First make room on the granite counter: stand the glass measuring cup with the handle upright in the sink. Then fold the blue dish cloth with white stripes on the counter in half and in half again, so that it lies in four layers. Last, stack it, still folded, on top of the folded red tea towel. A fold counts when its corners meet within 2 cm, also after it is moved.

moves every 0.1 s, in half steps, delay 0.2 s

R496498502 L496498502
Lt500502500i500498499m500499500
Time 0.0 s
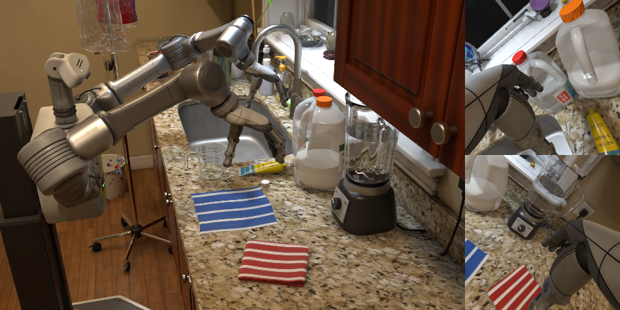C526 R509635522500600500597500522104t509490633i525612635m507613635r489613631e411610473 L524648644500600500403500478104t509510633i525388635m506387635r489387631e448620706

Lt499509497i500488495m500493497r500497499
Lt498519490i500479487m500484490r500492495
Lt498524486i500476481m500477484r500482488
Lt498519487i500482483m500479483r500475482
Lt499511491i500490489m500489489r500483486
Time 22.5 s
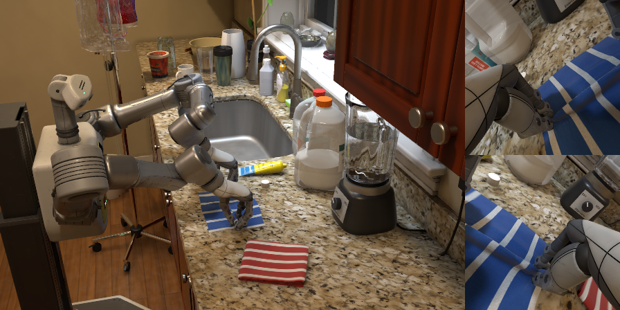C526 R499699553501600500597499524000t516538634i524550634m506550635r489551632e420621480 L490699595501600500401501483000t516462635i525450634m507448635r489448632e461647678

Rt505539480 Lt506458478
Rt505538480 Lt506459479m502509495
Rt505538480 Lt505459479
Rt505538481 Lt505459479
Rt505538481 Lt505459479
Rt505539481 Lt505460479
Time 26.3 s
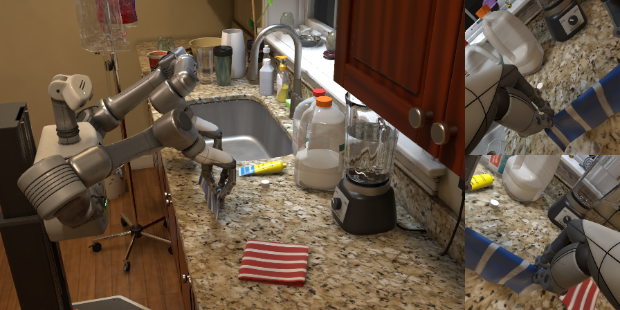C526 R489676551501600500597499524000t517540634i525551635m507551635r489551632e409623474 L480676594502600500401502483000t517459635i526448635m503450634r489450631e451625676

R550532512t505538481 L549532514t505460479
R548534513t505538481 L548534513t505460479
R545536510t505538481 L543538511t505460479
R543538509t505538481e544494528 L543540511t505460479
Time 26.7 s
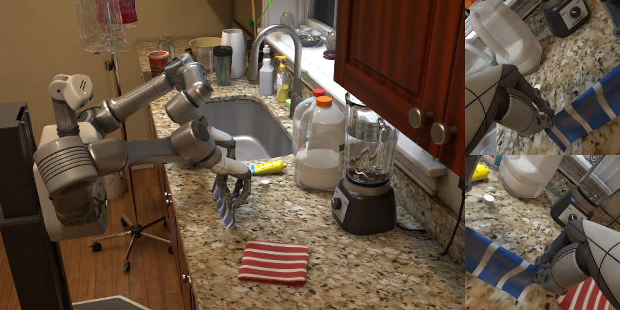C526 R500684554501600500597499524000t517540634i525551635m507551635r489551632e415615483 L491684596501600500401501483000t517459635i526448635m503450634r489450631e455631678

R542540510t505538481e551510515 L540540512t505460479
R542540510t505538481e552514514 L539538510t505460479
R540538509t505538481e550516512 L539538510t505460479
R533530508t505538481e542516510 L532532509t505460479
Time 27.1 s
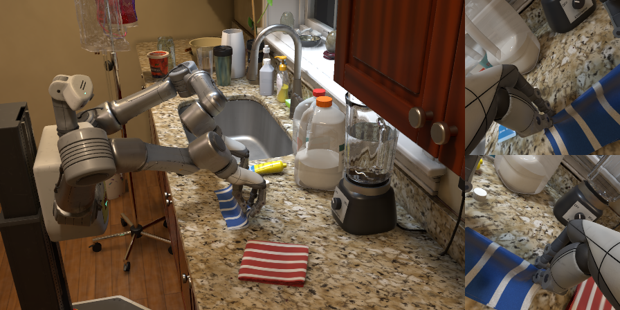C526 R510693556501600500597499524000t517540634i525551635m507551635r489551632e425615488 L501693598501600500401501483000t517459635i526448635m503450634r489450631e457638679

R517516505t505538481 L516518506t505460479
Rt505538481 Lt505460479
Rt505538481 Lt505460479
Rt505538481 Lt505460479
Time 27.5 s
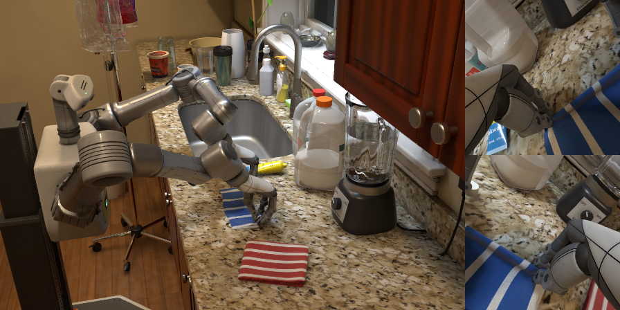C526 R515698557501600500597499524000t517540634i525551635m507551635r489551632e430617489 L506698599502600500401502483000t517459635i526448635m503450634r489450631e458641680

Rt505538481 Lt505460479
Rt505538481 Lt505460479
R499498502t505538481 L500498503t505460479
R500498503t505538481 L503500503t505460479
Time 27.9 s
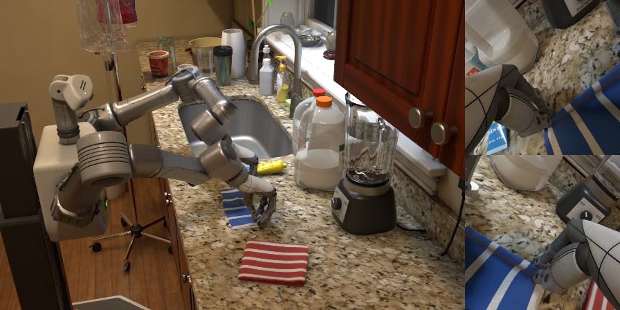C526 R515698557501600500597499524000t517540634i525551635m507551635r489551632e430618489 L506698599502600500401502483000t517459635i526448635m503450634r489450631e458641680

Rt505538481 Lt505460479
Rt505538481 Lt505460479
Rt505538481 Lt505460479
Rt505538481 Lt505460479
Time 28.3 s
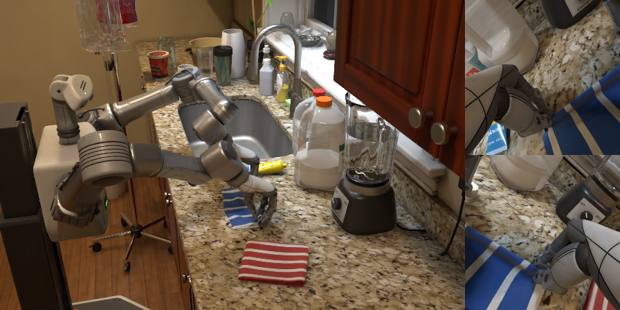C526 R515698557501600500597499524000t517540634i525551635m507551635r489551632e431617490 L506698599502600500401502483000t517459635i526448635m503450634r489450631e459642680

R499496502t504534484i494482491m499492494r500503500 Lt505464481i494519490m503507495r500497501
R502496501t500513494i499500499m500507499r500508500 L500496503t501483492i498502498m503494499r500492501
R503496503t497486500i502525503m500526501r500528502 L503496503t498508499i500483501m501479502r500477501
R503496503t496474501i500531501m500531501r500528500 L503496503t497520500i500479501m500479501r500475500
R503496503t495472501m499522500 L503496503t496524501i499477499m500484500
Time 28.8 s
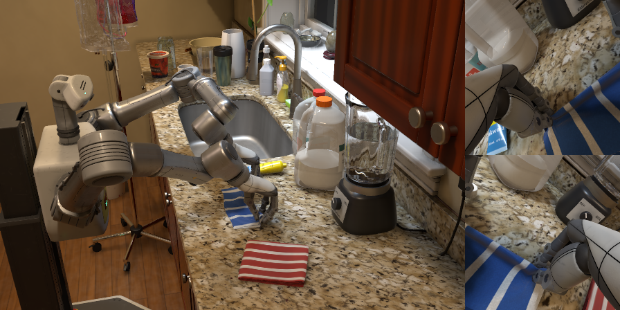C526 R516698557501600500597499524002t517541632i526558636m507561635r489563633e431617490 L507698599502600500401502483000t518456633i525442636m506440634r489439632e459642680

R502496501t498486500i498514498m499511499r500510498e510508498 L503496503t498513500i499487499m501490499r500492499
R502496501t500497500r500506499e511512494 Lt499503500i500495499m500494500
R503496503e511510496 L502498501
R503484503m500501500e503504500 L503482503
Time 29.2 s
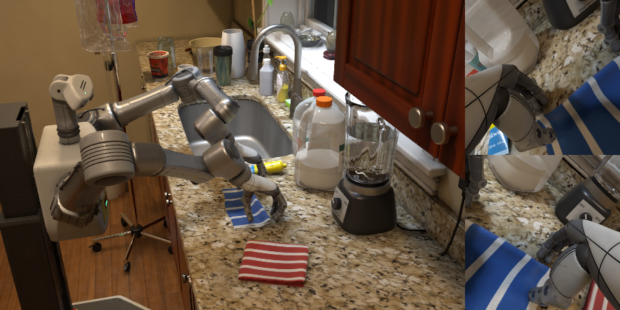C526 R517697557501600500597499524054t513515634i525585635m506585635r489585631e432618490 L508697600502600500401502483041t514478634i525420635m507422635r489421631e459641680

R500460503500498500500 L500452503
R495446506500490500500 L494424510
R488456511500480497500 L489410525
R485474517500470497500 L485416548
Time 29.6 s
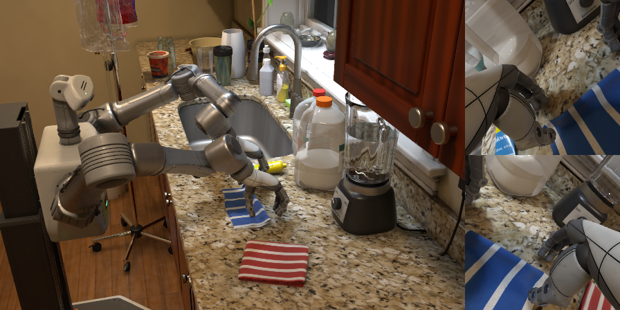C526 R518691558501600501596499527054t513516634i524586635m506586635r489586631e430618489 L508688600502600500401502483040t514477634i525421635m506421635r489421631e457637680

R488488519500466500500 L480434571
R490494520499464502500 L476446585
R487498521499464502500 L473450591
R486500519500464500500 L472448590
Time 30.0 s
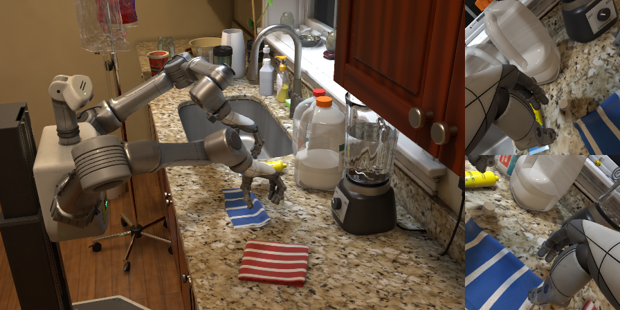C526 R515687561502600501587498550054t513516634i524586635m506586635r489586631e430619487 L505673614502600500401502483040t514477634i525421635m506421635r489421631e450630693

R485500517501464498500 L473450588
R485500517502464501500 L473450588
R486502519502464501500 L473450591
R487502521500464500500 L473450591
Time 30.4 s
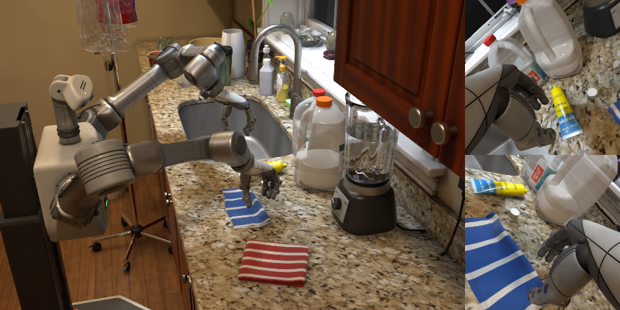C526 R513688565501600501570498571054t513516634i524586635m506586635r489587631e432622486 L499663633502600500401502484040t514477634i525421635m506421635r489421631e440627709

R486500519500464500500 L474452589
R487500518500462500500 L475454582
R487500518500464500500 L479460569
R487500518500464500500 L485472551
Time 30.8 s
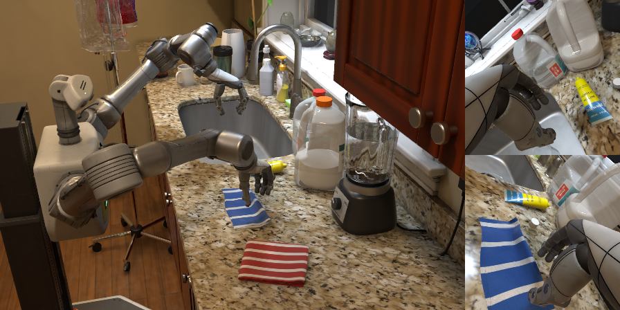C526 R510688569501600502547498588054t513516634i524586635m506586635r489587631e436625487 L494652652502600500401502484040t514477634i525421635m506421635r489421631e429627723

R487502518500464500500 L492486525
R487502518500464500500
R488500516500464500500
R488500516500464500500
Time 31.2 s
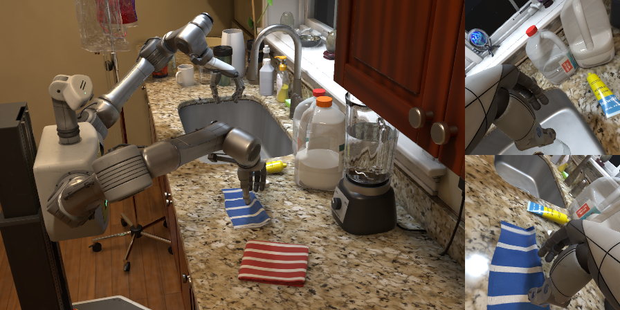C526 R508689573501600502522498598054t513516634i524586635m506586635r489587631e440626489 L492649659502600500401502483040t514477634i525421635m506421635r489421631e425627726

R487500518500464500500
R487500518500466500500
R490502515499472502500
R492500509499480502500
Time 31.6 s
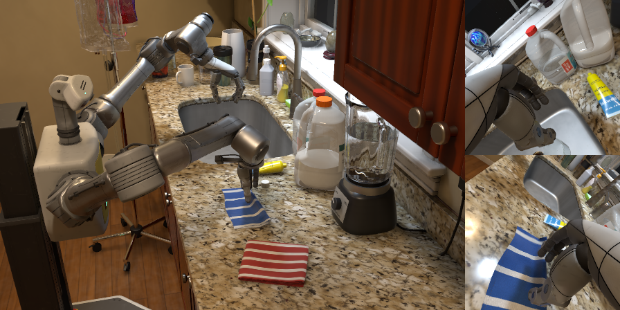C526 R505689577501600502495498600054t513516634i524586635m506586635r489587631e446628493 L492649659502600500401502483040t514477634i525421635m506421635r489421631e425626726

R495498506
hold
hold
hold
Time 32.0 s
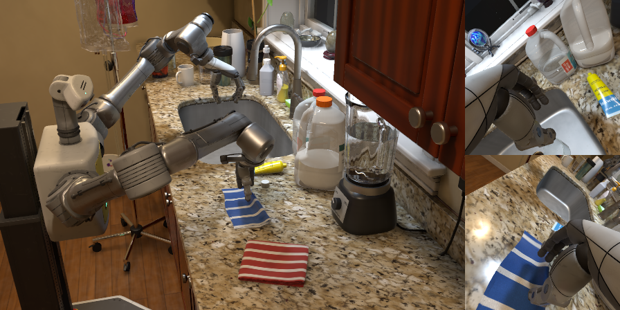C526 R505690578500600501486498599054t513516634i524586635m506586635r489587631e448628495 L492649659502600500401502483040t514477634i525421635m506421635r489421631e425626726

hold
R497512500
R497526500
R497530500500498500500
R497528503
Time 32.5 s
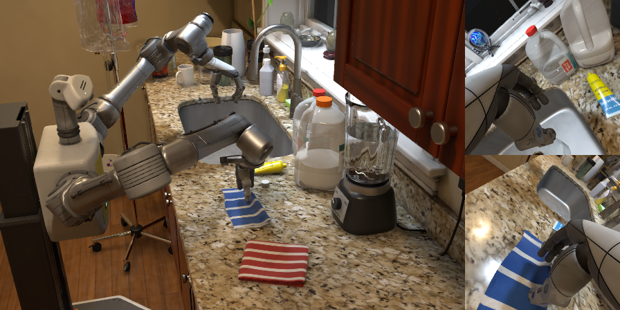C526 R504693578500600501486499599054t513516634i524586635m506586635r489587631e448629495 L492649659502600500401502483040t514477634i525421635m506421635r489421631e425626726

R497528503
R497526503
R496516502
hold
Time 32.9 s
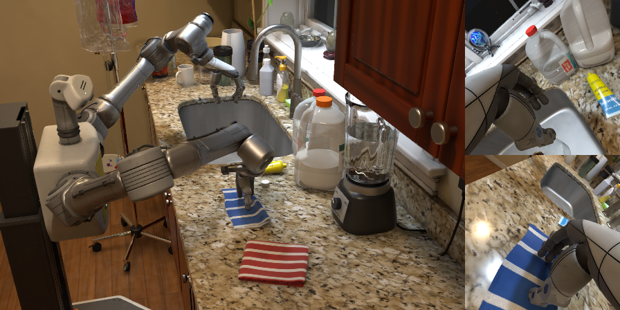C526 R505699578499600501485498599054t513516634i524586635m506586635r489586631e450630495 L492649659502600500401502483040t514477634i525421635m506421635r489421631e425626726

hold
hold
Rt501504500i500497500m500497500r500497500
Rt501505500i500495500m500495500r500495500
hold
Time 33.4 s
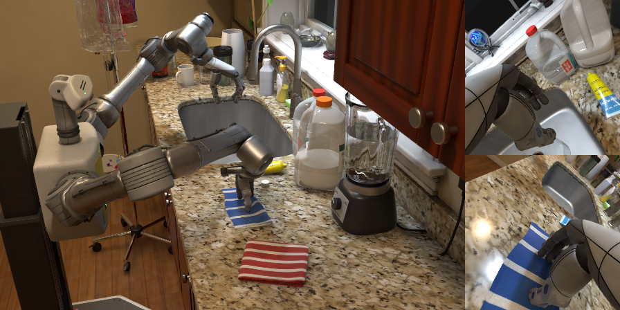C526 R504699578500600501485499599053t513516634i524585635m506585635r489586631e450630496 L492649659502600500401502483040t514477634i525421635m506421635r489421631e425626726

Rt501505500i500495500m500495500r500496500
Rt501505500i500496500m500495500r500496500
Rt501505500i500496500m500495500r500496500
Rt501505500i500496500m500495500r500496500
